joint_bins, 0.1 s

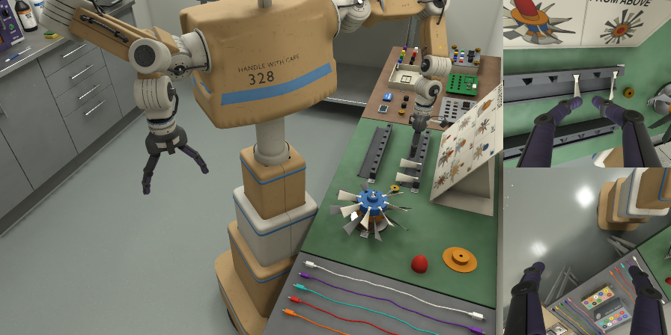R joints -15 131 20 133 -61 28 63, 272 -384 1167, 0 0 -100, 0 100 0, 126, tips 0 -74 146, 0 74 147. L joints 48 88 -103 108 -26 -8 -130, 200 466 866, 15 -18 -97, 63 -74 23, 13, tips 0 15 146, 0 -15 147. Torso joints 639. Base. Camera 1056 -497 1809, -72 28 -63, 42 90 -8

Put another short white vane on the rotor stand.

128 128 128 128 128 128 128 255 128 128 128 128 128 128 124 122 126 117 135 133 126 27 128 128 128 128 128 128 128 128 128 128
